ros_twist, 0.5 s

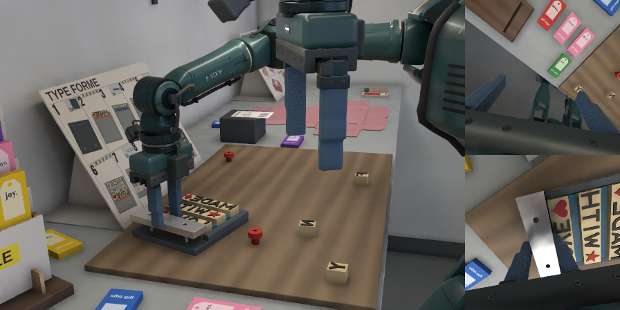R 565 -59 63, 0 0 -100, -53 -85 0, 35. L 353 270 289, 0 0 -100, 18 -98 0, 110. Base. Camera 407 775 430, 5 -95 -30, -100 -4 -3

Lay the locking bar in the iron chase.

right_twist: {linear: {x: 0.000, y: 0.000, z: -0.007}, angular: {x: 0.00, y: 0.00, z: 0.00}}
right_gripper: {position: 0.050}
left_twist: {linear: {x: 0.000, y: 0.000, z: 0.000}, angular: {x: 0.00, y: 0.00, z: 0.00}}
left_gripper: {position: 0.110}
cmd_vel: {linear: {x: 0.000, y: 0.000}, angular: {z: 0.000}}
